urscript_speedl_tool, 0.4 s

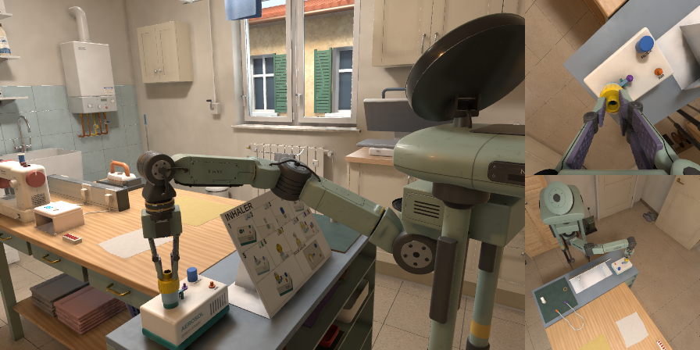R -238 402 736, 0 100 0, 95 0 30, 20. Base. Camera 1382, -1 24 97, 100 3 0

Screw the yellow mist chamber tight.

speedl(in_tool([-0.002, 0.000, 0.000, -0.02, 0.00, 0.78]), a=5)
rq_move(255)
set_base([0.000, 0.000, 0.000])
